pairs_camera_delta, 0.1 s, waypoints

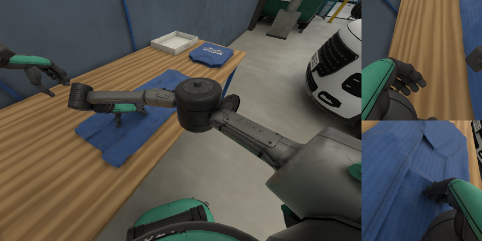R -231 -12 550, -4 62 78, 66 -57 48, 96, tips 15 -12 123, 21 106 124, 4 107 125, -13 107 122, -29 104 102. L -445 -119 438, -4 62 78, -17 76 -62, 50, tips 15 -15 124, 21 -79 126, 4 -80 125, -13 -80 121, -28 -82 109. Base. Head -15 42. Camera 448, 4 -62 -78

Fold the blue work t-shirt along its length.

R: position x=-3 y=+5 z=-2 rotation rx=-0.1 ry=-0.3 rz=+0.1 thumb thumb_x=+0 thumb_y=+0 thumb_z=+0 index index_x=+0 index_y=+0 index_z=+0 middle middle_x=+0 middle_y=-1 middle_z=+1 ring ring_x=+0 ring_y=-1 ring_z=+0 little little_x=+0 little_y=+0 little_z=+0 | L: position x=+0 y=+0 z=+0 grip=+1 thumb thumb_x=+0 thumb_y=+0 thumb_z=+0 index index_x=+0 index_y=+0 index_z=+0 middle middle_x=+0 middle_y=+1 middle_z=+0 ring ring_x=+0 ring_y=+0 ring_z=+0 little little_x=+0 little_y=+0 little_z=+0 | base forward=+0 left=+0 turn_left=+0.0 | head pan=+0.4 tilt=+0.4
